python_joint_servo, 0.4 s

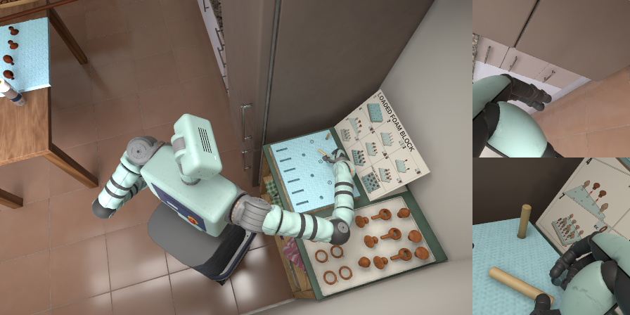R joints 37 71 -45 89 88 -36 48, 548 -346 906, 7 47 -88, 99 -15 0, 12, tips 14 22 91, 15 57 92, 5 36 62. L joints -57 17 0 109 6 0 -6, 83 384 692, 17 29 -94, -98 8 -16, 81, tips 13 10 103, 18 -89 104, 3 -90 105. Torso joints 286. Base. Camera -178 -358 2216, 33 26 -91, 57 -82 -3
right.servo_j([0.642, 1.247, -0.784, 1.554, 1.528, -0.635, 0.843])
right.gripper.move(0.012)
right.move_thumb(0.014, 0.022, 0.091)
right.move_index(0.015, 0.057, 0.092)
right.move_middle(0.005, 0.036, 0.062)
left.servo_j([-0.998, 0.302, 0.001, 1.900, 0.104, -0.005, -0.101])
left.gripper.move(0.081)
left.move_thumb(0.013, 0.010, 0.103)
left.move_index(0.018, -0.089, 0.104)
left.move_middle(0.003, -0.090, 0.105)
torso.move(0.286)
base.move(0.000, 0.000, 0.000)

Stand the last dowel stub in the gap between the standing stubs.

right.servo_j([0.624, 1.199, -0.795, 1.503, 1.511, -0.601, 0.788])
right.move_thumb(0.015, 0.022, 0.090)
right.move_index(0.015, 0.057, 0.091)
right.move_middle(0.005, 0.036, 0.063)
